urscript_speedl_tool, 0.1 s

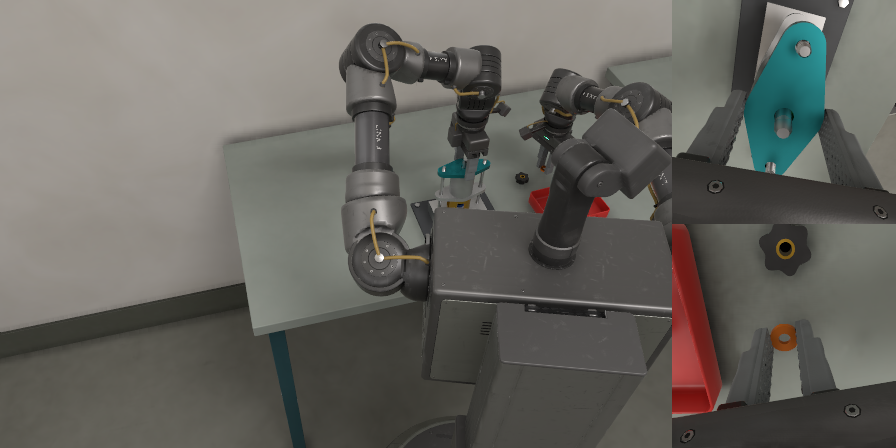R 507 1130 1200, 0 100 0, -47 0 88, 20. L 262 994 1065, 0 100 0, 23 0 -97, 58. Base. Camera 1172, -3 74 67, 100 4 0

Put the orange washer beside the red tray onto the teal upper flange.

speedl(in_tool([0.000, 0.000, 0.000, 0.00, 0.00, 0.00]), a=5) # right
rq_move(225) # right
speedl(in_tool([0.000, 0.000, 0.000, 0.00, 0.00, 0.00]), a=5) # left
rq_move(142) # left
set_base([0.000, 0.000, 0.00])
